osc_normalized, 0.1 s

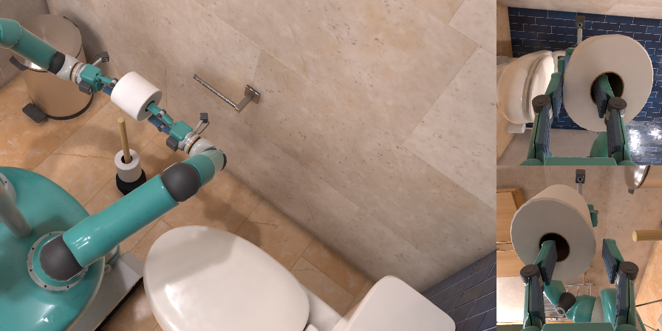R 537 -53 624, 1 100 -1, -1 -1 -100, 53. L 536 57 623, 25 -97 -1, 3 0 100, 36. Camera -72 -659 2061, 41 18 -89, 60 -79 12

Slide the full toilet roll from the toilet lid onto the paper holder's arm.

[-0.001, -0.058, 0.003, 0.000, 0.000, 0.000, -0.11, 0.000, 0.000, 0.000, 0.000, 0.000, 0.000, 0.37]
